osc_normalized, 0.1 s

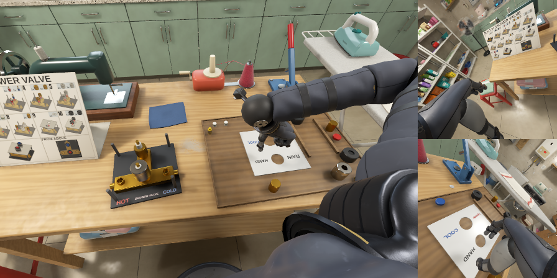R 352 -401 107, 0 1 -100, -7 -100 -1, 53, tips 15 13 124, 24 81 126, 6 81 125, -10 40 66, -22 39 59. L 291 466 313, 0 0 -100, -98 -18 0, 96, tips 15 12 123, 21 -106 124, 4 -106 125, -13 -107 122, -28 -104 102. Base. Head -30 50. Camera 117 -39 593, 56 -32 -77, -50 -87 0

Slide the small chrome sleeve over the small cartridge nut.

[-0.091, -0.119, -0.011, 0.009, 0.000, -0.090, -0.10, 0.000, 0.000, 0.000, 0.000, 0.000, 0.000, 0.000, 0.000, 0.000, 0.000, 0.000, 0.000, 0.000, 0.000, 0.000, 0.000, 0.000, 0.000, 0.000, 0.000, 0.000, -1.00, 0.000, 0.000, 0.000, 0.000, 0.000, 0.000, 0.000, 0.000, 0.000, 0.000, 0.000, 0.000, 0.000, 0.000, 0.000, 0.000, 0.000, 0.000, 0.000, 0.000]
